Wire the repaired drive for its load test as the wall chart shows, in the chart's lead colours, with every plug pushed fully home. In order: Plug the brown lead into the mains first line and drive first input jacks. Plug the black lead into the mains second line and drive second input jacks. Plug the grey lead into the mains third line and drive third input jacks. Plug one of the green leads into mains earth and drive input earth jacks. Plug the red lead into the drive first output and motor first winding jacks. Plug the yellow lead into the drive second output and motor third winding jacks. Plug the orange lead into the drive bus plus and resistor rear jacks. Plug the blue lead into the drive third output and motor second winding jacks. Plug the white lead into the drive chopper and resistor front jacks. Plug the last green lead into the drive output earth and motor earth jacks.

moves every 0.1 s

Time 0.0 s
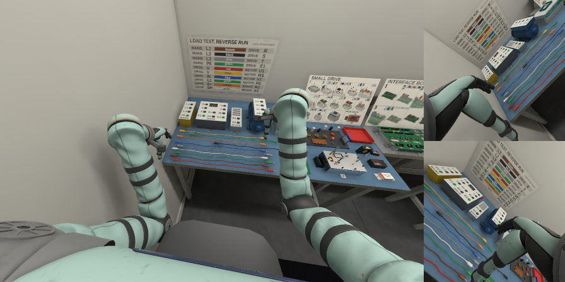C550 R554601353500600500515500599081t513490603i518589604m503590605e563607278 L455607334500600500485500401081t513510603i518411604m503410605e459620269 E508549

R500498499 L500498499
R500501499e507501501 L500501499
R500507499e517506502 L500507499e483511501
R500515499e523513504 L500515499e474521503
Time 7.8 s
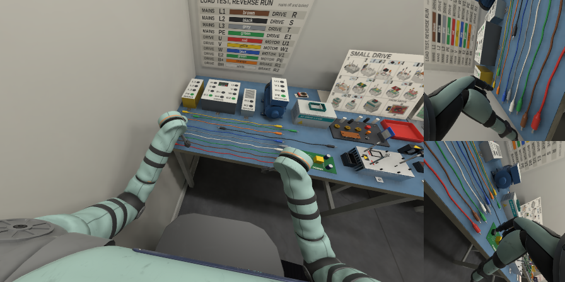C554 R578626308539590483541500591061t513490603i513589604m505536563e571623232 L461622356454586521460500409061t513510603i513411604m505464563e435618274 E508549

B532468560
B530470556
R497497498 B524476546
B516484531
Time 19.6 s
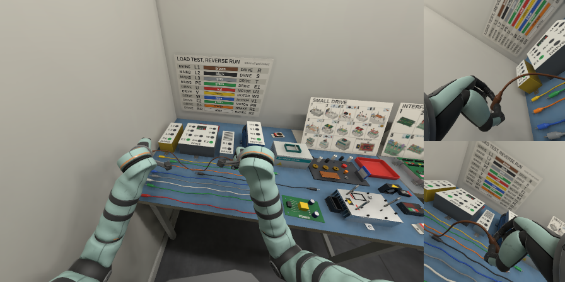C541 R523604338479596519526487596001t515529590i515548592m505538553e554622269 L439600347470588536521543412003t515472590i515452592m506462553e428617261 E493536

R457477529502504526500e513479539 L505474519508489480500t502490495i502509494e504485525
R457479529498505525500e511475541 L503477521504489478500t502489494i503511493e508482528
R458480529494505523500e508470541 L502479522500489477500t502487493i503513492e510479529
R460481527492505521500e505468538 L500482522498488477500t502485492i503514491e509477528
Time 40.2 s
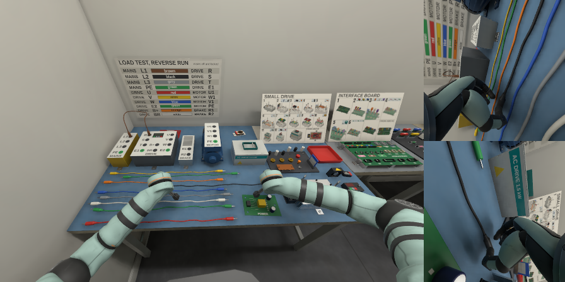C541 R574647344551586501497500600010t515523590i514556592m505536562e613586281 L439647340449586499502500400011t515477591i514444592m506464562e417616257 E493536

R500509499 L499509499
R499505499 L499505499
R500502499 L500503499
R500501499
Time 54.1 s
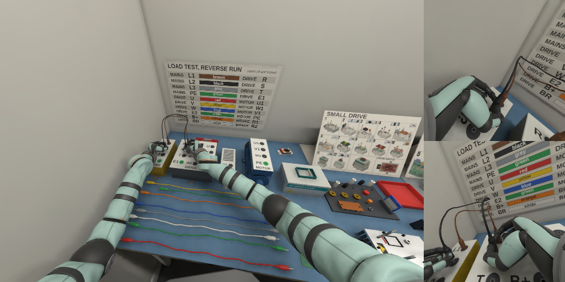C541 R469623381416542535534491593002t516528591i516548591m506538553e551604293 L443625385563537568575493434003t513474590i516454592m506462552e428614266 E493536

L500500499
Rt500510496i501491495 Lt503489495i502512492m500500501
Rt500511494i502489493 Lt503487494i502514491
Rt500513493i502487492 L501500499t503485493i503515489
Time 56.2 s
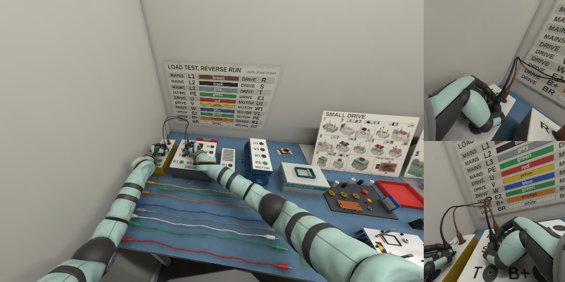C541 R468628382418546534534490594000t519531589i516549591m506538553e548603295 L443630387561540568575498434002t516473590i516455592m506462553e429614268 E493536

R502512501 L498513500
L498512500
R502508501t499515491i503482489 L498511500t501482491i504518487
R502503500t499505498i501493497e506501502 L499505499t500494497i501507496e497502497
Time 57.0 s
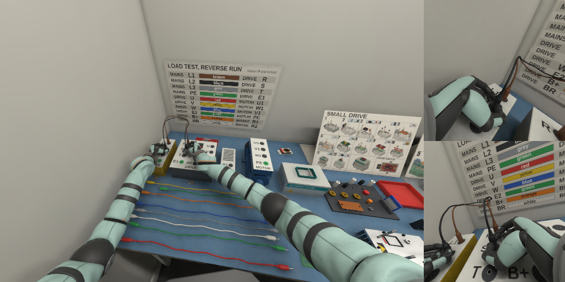C541 R468627380419547534534491594004t519528589i516551592m506538553e550603294 L443630385561541568575497434006t517475590i516452593m506462553e428614266 E493536

Rt499496501i499505500m500500501 Lt499506500i499493499m500500501
Rt496494502i499505500m500499505 Lt498507501i499490499m500502506
Rt496496501 Lt498503501i498493500m500501505
Ri500501500m500500505 Lt499498501i499497500m500501509
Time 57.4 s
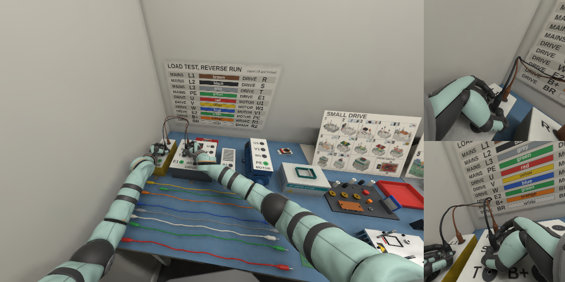C541 R468627380418547534534491594011t516523590i515556592m506536557e550603294 L443629385561541568575497434015t515481590i515443592m506463557e428614266 E493536

Rt498500500m500500505 Lt500496500
Ri500499500m500500505 Lt500496500i500501500m499500506
Lm499499506
hold
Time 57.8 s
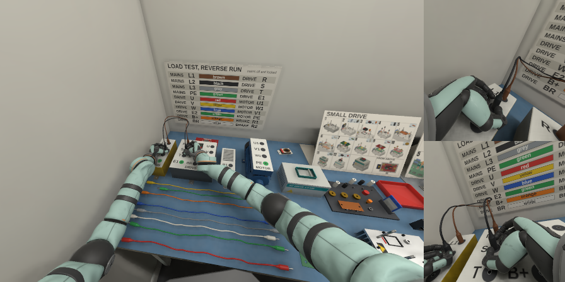C541 R468627380418546534534491594010t515523590i515555592m506536562e550603294 L443630385561541568575497434011t515477591i514444592m505463565e428614266 E493536

Lm500500501
Lm500500499
hold
R502498498 L500498497m500500498
R510492491 L495493485502499501500
R518487481 L491489471504499503500m500500498
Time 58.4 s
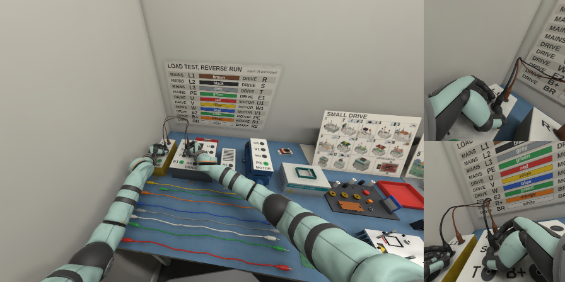C541 R470626379418547534534491594010t515523590i515555592m506537562e553604293 L442629382560540569576498435010t515476591i514444592m505463564e428616263 E493536

R520485471499499498500 L494488460507498507500e492519463
R520485466498498495500 L500488456509496512500e493518459
R523486469498497491500 L503488462508495518500e498514466
R526488473497496488500 L505489472506494523500e501509477
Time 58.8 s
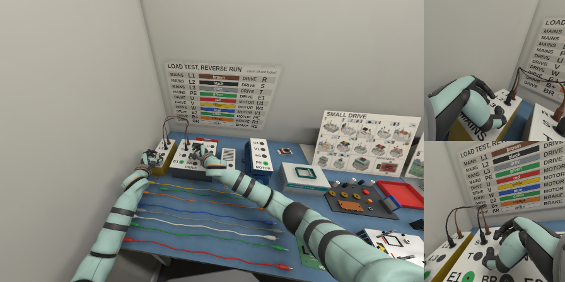C541 R479620366422553532531490594010t515523590i515555592m506537562e568608290 L440624366549543576577519440010t515476591i514444592m505463563e426623247 E493536

R528490476496495487500 L505489479504494525500e502505484
R528490479496495487500 L505489482503494525500e501503489
R528490480496495486500 L505490483503493525500e499502492
R528489480496495486500 L505490484502493525500
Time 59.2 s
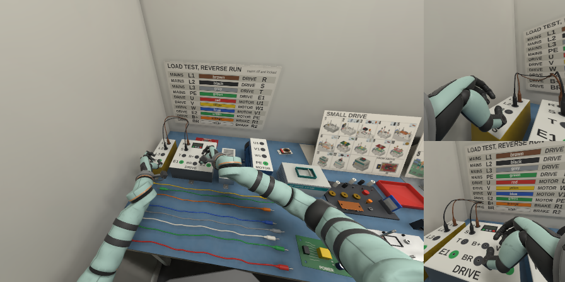C541 R492617356432570523523490597010t515523590i515555592m506537562e581603290 L441620357522553582569551449010t515476591i514444592m505463563e426625240 E493536

R529489481496495486500e527481505 L504490485501494525500
R530490481496495485500e527479505 L504491486501495525500
R531492480496495484500e525479503 L503493486500495525500
R533493478495496483500e524479501 L502494485497496525500
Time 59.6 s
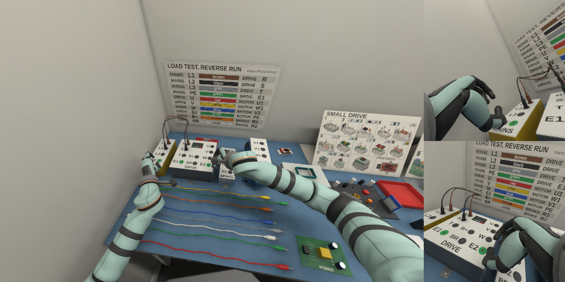C541 R505613348448584514514492599010t515523590i515555592m506537562e593595291 L441617351493555583549574455010t515476591i514444592m505463563e426626237 E493536

R536495477495497482500e523479500 L500495484494497525500e497500494
R537497476495497480500e523479499 L499497484491498524500e495500494
R539501476495498479500e521480498 L498500484487499522500e491499496
R539504476495499479500e519481496 L495502484483500519500e488498498
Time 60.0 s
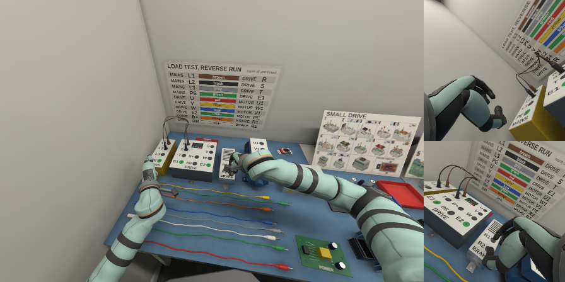C541 R520613338469595507508495600010t515523590i515555592m506537562e603587290 L441616345472558576524581447010t515476591i514444592m505463563e423626235 E493536

R539507476496500479500 L494504485480501516500
R537509477496501479500 L493505486479502514500
R535511478496502480500 L492507487477502511500
R533513479497502481500 L492509489475502509500
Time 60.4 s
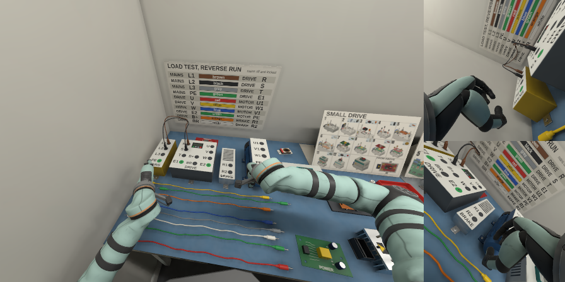C541 R540618327503600501508498600010t515523590i515555592m506537562e610581287 L437620338457572554504561421010t515476591i514444592m505463563e420625235 E493536

R533515480497502482500 L492511490475502508500e502498511
R532517481497502482500 L493512489476502508500e504499511
R532520481497502481500 L493515489475502508500e507500510
R532523481497502481500 L493520490475503507500
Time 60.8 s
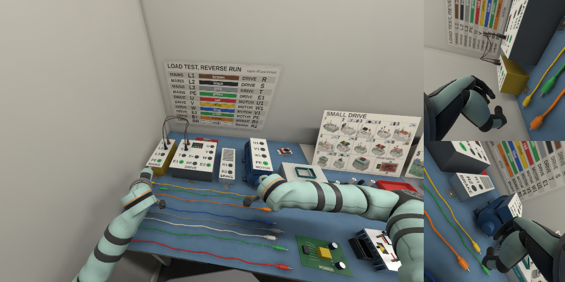C541 R553625319526596498510500600010t515523590i515555592m506537562e614581284 L434625333450581530496532405010t515476591i514444592m505463563e421625239 E493536

R528526483498502483500 L495523492479503504500
R523527486499502486500 L497525493483503501500
R515523491499501491500 L498523495489503498500
R507518495499500495500 L500518497495502496500
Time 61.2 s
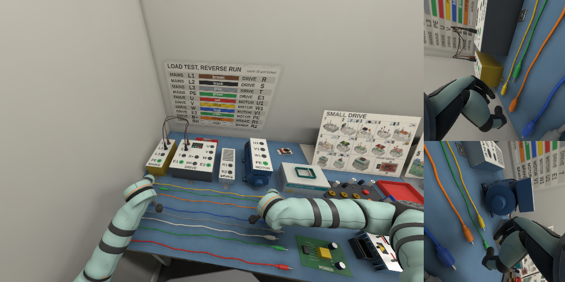C541 R566636313548588494512500599010t515523590i515555592m506537562e614586279 L432636329446584508489503401010t515476591i514444592m505463563e423625240 E493536

R502510498 L500510498498500497500
hold
L500499500500500499500
hold
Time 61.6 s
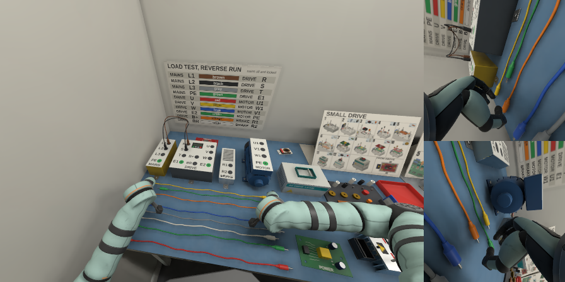C541 R567640312550586494512500599010t515523590i515555592m506537562e614587279 L432640329449586506489500401010t515476591i514444592m505463563e423625240 E493536

hold
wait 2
R499498499
R498498499 L499499500
hold
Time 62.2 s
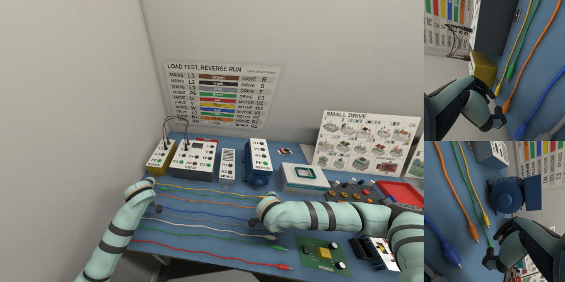C541 R567640312550586494512500599010t515523590i515555592m506537562e614587279 L432640329450586506489500401010t515476591i514444592m505463563e423625240 E493536

hold
R500499499
hold
B496501500
B484505499
B470509497
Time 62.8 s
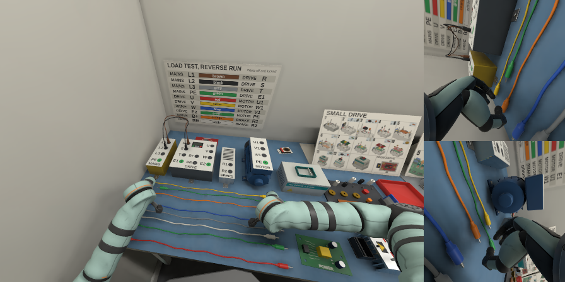C542 R566641311550586493512501599010t515523590i515555592m506537562e613587276 L432641328450586505489499401010t515476591i514444592m505463563e423625237 E493536

L498496493 B462512496
B464511497
B476507498
hold
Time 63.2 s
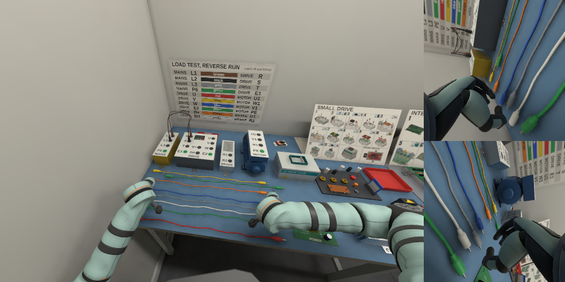C540 R567639314550586495512499599010t515523590i515555592m506537562e615587283 L432640331450586507489501401010t515476591i514444592m505463563e424625244 E493536

hold
hold
hold
hold
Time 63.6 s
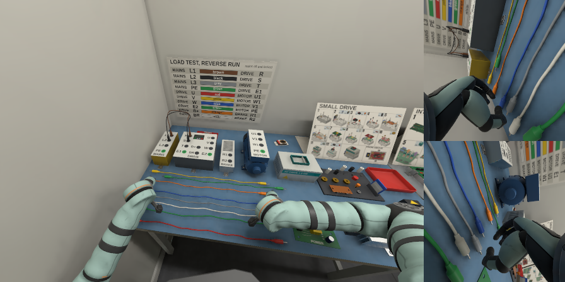C542 R566641312550586493512501599010t515523590i515555592m506537562e614587277 L432641328450586505489499401010t515476591i514444592m505463563e423625238 E493536

hold
hold
hold
hold
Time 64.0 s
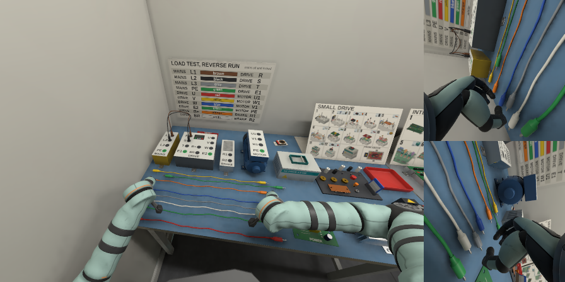C541 R567640313550586494512500599010t515523590i515555592m506537562e614587280 L432640330450586506489500401010t515476591i514444592m505463563e423625241 E493536

hold
R499504498 L500504498
R499509498 L499510498500501500500
R499513499500501500500 L499514499500502500500
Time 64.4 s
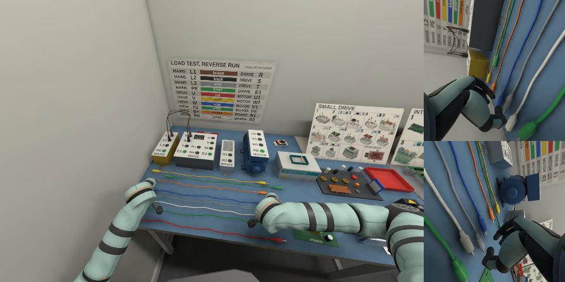C541 R566642312550586494512500599010t515523590i515555592m506537562e613588279 L432642329450586506489500401010t515476591i514444592m505463563e422625239 E493536

R499516500 L499516500500502500500
R499514499 L500513500
R500509499 L500509499
R500505499 L500505499
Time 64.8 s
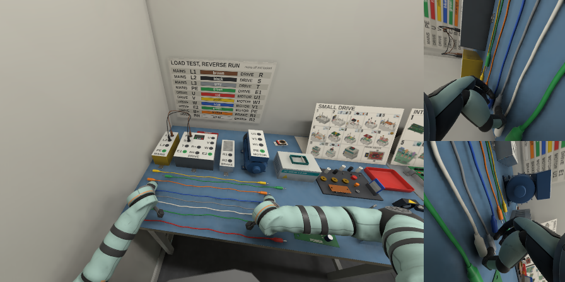C541 R566649313550586493513500599010t514523590i515555592m506537562e612590278 L432649329450586507486500401010t515476590i514444592m505463563e421625238 E493536

R499503499 L499504499
R499503499 Lt500501500
hold
Rt501499501i500501501 Lt500501500
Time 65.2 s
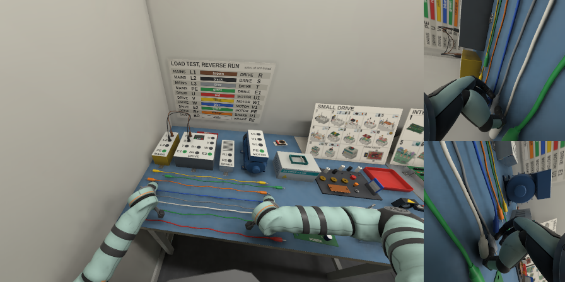C541 R566650313550586494513499599009t514524590i515555591m506537562e612591279 L432650330450586507486500401010t514476590i514445591m505463563e421625239 E493536

hold
hold
Rt501501500i500500501 Lt500500501i500501500
Rt501505500i500496501 Lt500496500i500505500
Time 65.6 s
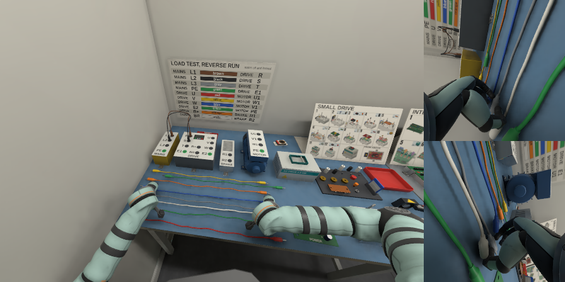C541 R566650313550587494513499599009t514524591i515555591m506537562e612591279 L432650330450586507486500401010t514476590i514445591m505463563e421625239 E493536

hold
Ri501496501 Lt500496500
Ri501496500 Li500505500
Rt501497500i501495500
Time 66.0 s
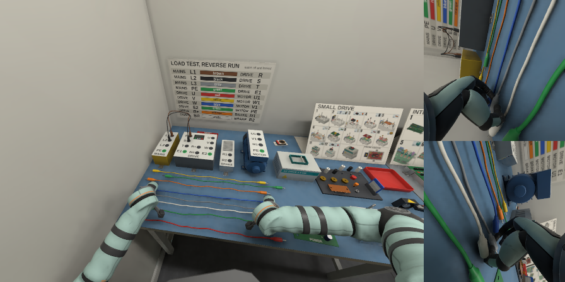C541 R566650313550587494513499599003t514528591i515551592m506537562e612591279 L432650330450586507486500401004t514473590i515448591m505464562e421625239 E493536

Rt501502498i501495498m500500499 Lt500503500i500505500
Rt502510494i502490494m500500497 Lt501497498i501505498m500500499
Rt503518490i503486490 Lt501489495i502511494m500500497
Rm500500497 Lt503482490i504516489
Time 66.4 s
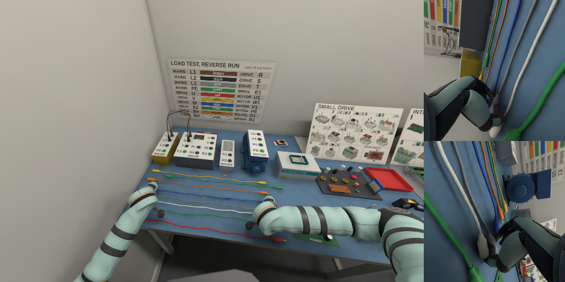C541 R566650313550587494513499599003t514528590i515549591m506537561e612591279 L432650330450586507486500401003t514473590i515451591m505464562e420625238 E493536

Rt503518490i504484490m500500497 Lt502483491m500500497
Li504516490m500500497
Rm500500497 Lt502484491
R499500499 L498499499i504517490m500500497
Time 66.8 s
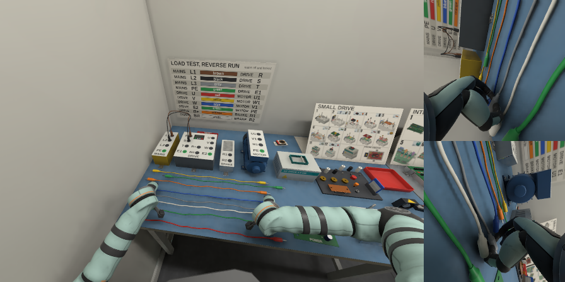C541 R566650313550587494513499599002t514528590i515549591m506537557e612591279 L432650330450586507486500401001t514470589i515451591m505463558e421625238 E493536

R499498499 L498497499
R498492499m500500498 L499491499
R497484499 L500483499t503483491i504517489m500500498
R497479499m500500498e501494504 L502479498t502486493i503515491m500500498
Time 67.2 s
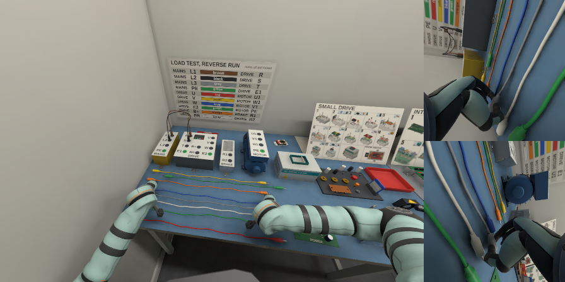C541 R566646313550586493513500599002t515528590i515549591m506537555e612590278 L432646329450586507486500401000t514470589i515451591m505464555e422625238 E493536

R497478498t502513493i503488493m500501498 L503478498t501490495i502511494m500500498
R498484499t501509496i502492496 L502484499t501493497i502509496m500499498
Rt501508496 L501493499
Lt502492497
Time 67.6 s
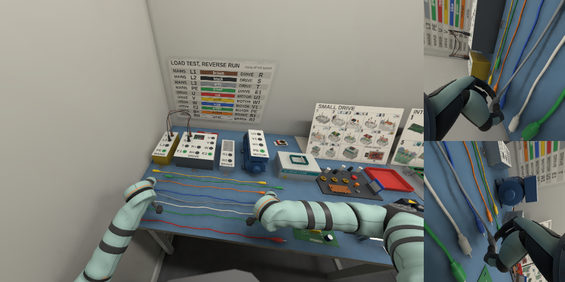C541 R565640313550586493513500599003t515528590i516549591m506538553e613589279 L433640329450586507486500401001t514471590i517451592m505463553e424625240 E493536

R499498499
hold
hold
R500499499
hold
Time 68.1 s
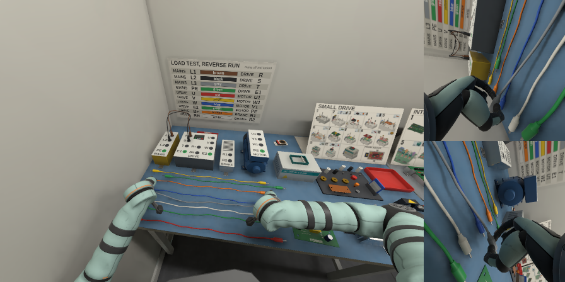C541 R565640313550586493513500599003t515528590i517549591m506538553e613589279 L433640329450586507486500401002t514471590i517451592m505462553e424625240 E493536

R498492500500500501500 L500493500501500499500
R493477504500501503500 L503479503502498499500e505499509
R486463509499503506500e496487515 L504465507504496497500e508496519
R477454515498504511500e492467531 L503457513505493494500e507492528
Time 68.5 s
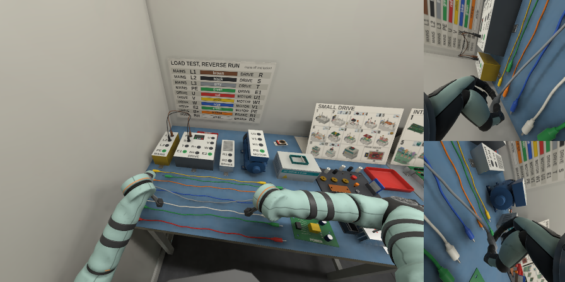C541 R560629316543590491516502599003t515528590i517549591m506538553e612586283 L434630332453588508491504401002t514471590i517451592m505462553e426624244 E493536

R470451520497505515500e490454537 L501454518504490492500e505487537
R466453524497505517500t501510496i500491495e487463530 L499456522504489491500e501482542
R462455526498505519500t502512494i501489493e484478522 L497458525504487489500e498478542
R460459526498505520500t502514493i502487492e482489519 L495460526504486488500e501476540
